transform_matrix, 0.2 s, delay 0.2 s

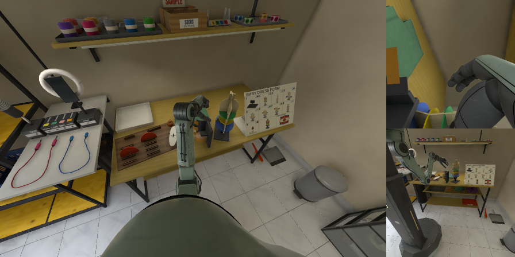R 651 -199 1056, 12 -69 -72, 98 -2 18, 91, tips 20 3 149, 31 112 151, 8 114 150, -13 49 80. Base. Head -11 48. Camera 108 -15 1543, 66 -13 -74, -19 -98 0
matrix: 0.139 0.983 0.122 0.651 0.727 -0.018 -0.686 -0.199 -0.672 0.184 -0.717 1.056; gripper: 0.091; thumb: 0.020 0.003 0.149; index: 0.031 0.112 0.151; middle: 0.008 0.114 0.150; ring: -0.013 0.049 0.080
base: 0.000 0.000 0.000
head: -0.191 0.835

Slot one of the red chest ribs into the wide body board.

matrix: 0.050 0.989 0.140 0.648 0.856 0.030 -0.516 -0.097 -0.515 0.146 -0.845 1.036; gripper: 0.061; thumb: 0.020 0.020 0.149; index: 0.031 0.100 0.150; middle: 0.008 0.096 0.150; ring: -0.014 0.048 0.080
